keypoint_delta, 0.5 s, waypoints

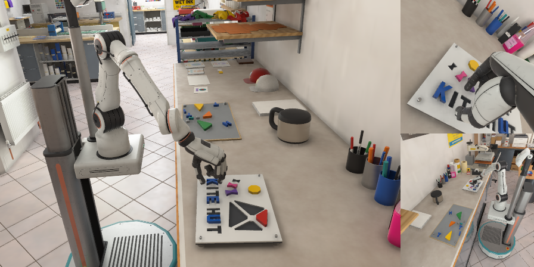R 16 690 1039, 2 100 -1, 100 -2 -3, 25, tips 21 34 177, 22 99 178, 9 62 105, -14 57 94, -30 55 84. Base. Camera 764, -2 43 90, 100 4 0

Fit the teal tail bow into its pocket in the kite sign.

R485497704495500501504500500t500500500i499500500m500500500r499500500l500500500 B500500500
